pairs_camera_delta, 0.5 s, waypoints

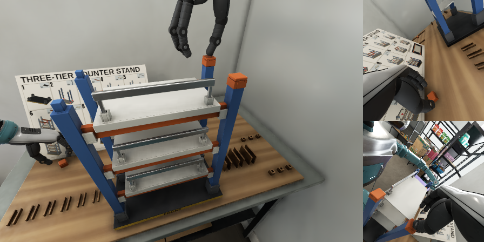R 35 -143 298, -3 79 61, -96 15 -24, 34, tips 15 23 124, 21 71 125, 4 71 125. L -413 121 500, 0 79 61, -75 41 -52, 38, tips 15 -20 124, 22 -73 125, 4 -73 125. Base. Head -16 38. Camera 1279, 0 -79 -61

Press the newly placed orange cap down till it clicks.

R: position x=+0 y=+4 z=+4 rotation rx=-0.2 ry=+0.0 rz=+0.0 grip=+1 thumb thumb_x=+0 thumb_y=+0 thumb_z=+0 index index_x=+0 index_y=-1 index_z=+0 middle middle_x=+0 middle_y=+0 middle_z=+0 | L: position x=+0 y=+0 z=+1 rotation rx=-0.1 ry=+0.0 rz=-0.1 grip=+1 thumb thumb_x=+0 thumb_y=+0 thumb_z=+0 index index_x=+0 index_y=+0 index_z=+0 middle middle_x=+0 middle_y=+0 middle_z=+0 | base forward=-1 left=+1 turn_left=+0.0
